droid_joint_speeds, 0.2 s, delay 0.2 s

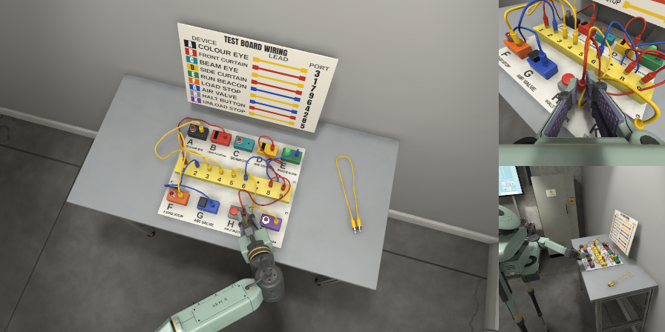R joints -101 103 87 140 137 78 -99, 646 297 932, 62 58 -53, 72 -69 10, 13. Torso joints 602. Base. Camera 437 179 2020, 31 15 -94, 42 -91 -1

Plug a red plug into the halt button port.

[0.01, 0.01, -0.03, 0.00, -0.03, 0.01, 0.00, 0.93, 0.000, 0.000, 0.000, 0.00]
